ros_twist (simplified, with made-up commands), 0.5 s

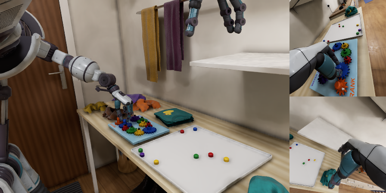R 566 -352 525, 0 0 -100, 100 0 0, 119, tips 21 -14 152, 30 130 154, 6 130 155. L 475 307 70, -5 -6 -100, -67 74 -1, 9, tips 21 -36 153, 24 -77 155, 9 -55 84. Camera 165 -845 518, 35 90 -26, 92 -38 -8

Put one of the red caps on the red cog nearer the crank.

right_twist: {linear: {x: 0.000, y: 0.000, z: 0.000}, angular: {x: 0.00, y: 0.00, z: 0.00}}
right_gripper: {position: 0.119}
right_thumb: {thumb_x: 0.000, thumb_y: 0.000, thumb_z: 0.000}
right_index: {index_x: 0.000, index_y: 0.000, index_z: 0.000}
right_middle: {middle_x: 0.000, middle_y: 0.000, middle_z: 0.000}
left_twist: {linear: {x: 0.046, y: -0.095, z: 0.041}, angular: {x: 0.00, y: 0.00, z: 0.00}}
left_gripper: {position: 0.016}
left_thumb: {thumb_x: 0.000, thumb_y: 0.004, thumb_z: 0.000}
left_index: {index_x: -0.001, index_y: -0.011, index_z: 0.000}
left_middle: {middle_x: -0.002, middle_y: 0.000, middle_z: 0.014}
